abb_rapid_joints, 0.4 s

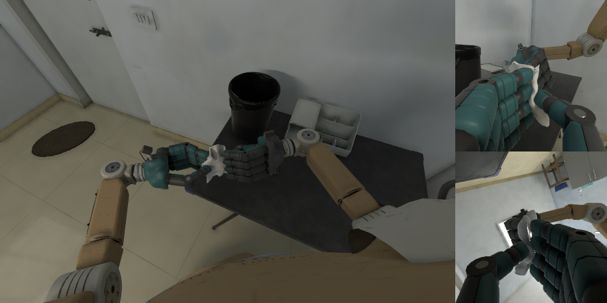R joints 2 25 81 110 -86 -163, 419 -163 931, 11 99 -9, -91 14 40, 0, tips 0 -16 179, 43 9 184, 14 9 184, -14 9 184, -43 9 184. L joints 21 -1 62 88 -96 -5, 439 -71 935, -21 -98 -1, -98 21 6, 0, tips 0 18 181, 43 -7 184, 14 -7 184, -14 -7 184, -43 -7 184. Torso joints 599. Camera 88 -28 1488, 55 -20 -81, -35 -94 0
T_ROB_R: MoveAbsJ [2.2,25.2,81.0,110.4,-86.1,-162.7], vmax, fine, tool0;
T_ROB_R: g_MoveTo 0.0;
T_ROB_R: Set_thumb [0.0,-16.4,179.4];
T_ROB_R: Set_index [42.7,8.7,183.6];
T_ROB_R: Set_middle [14.2,8.8,183.6];
T_ROB_R: Set_ring [-14.2,8.7,183.6];
T_ROB_R: Set_little [-42.7,8.6,183.5];
T_ROB_L: MoveAbsJ [20.7,-1.2,62.1,88.3,-95.7,-5.3], vmax, fine, tool0;
T_ROB_L: g_MoveTo 0.0;
T_ROB_L: Set_thumb [0.0,17.8,180.7];
T_ROB_L: Set_index [42.7,-7.0,184.1];
T_ROB_L: Set_middle [14.2,-7.1,184.1];
T_ROB_L: Set_ring [-14.2,-7.0,184.0];
T_ROB_L: Set_little [-42.7,-6.9,184.0];
Set_torso [599.0];

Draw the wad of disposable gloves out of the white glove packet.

T_ROB_R: MoveAbsJ [2.0,26.8,80.3,111.6,-86.4,-163.2], vmax, fine, tool0;
T_ROB_R: Set_thumb [0.0,8.6,166.9];
T_ROB_R: Set_index [42.7,-3.1,178.2];
T_ROB_R: Set_middle [14.2,-3.1,178.2];
T_ROB_R: Set_ring [-14.2,-3.1,178.3];
T_ROB_R: Set_little [-42.7,-3.1,178.2];
T_ROB_L: MoveAbsJ [20.8,-0.3,61.8,89.0,-96.2,-5.5], vmax, fine, tool0;
T_ROB_L: Set_thumb [0.0,-10.7,166.1];
T_ROB_L: Set_index [42.7,6.6,177.6];
T_ROB_L: Set_middle [14.2,6.6,177.6];
T_ROB_L: Set_ring [-14.2,6.7,177.6];
T_ROB_L: Set_little [-42.7,6.7,177.6];
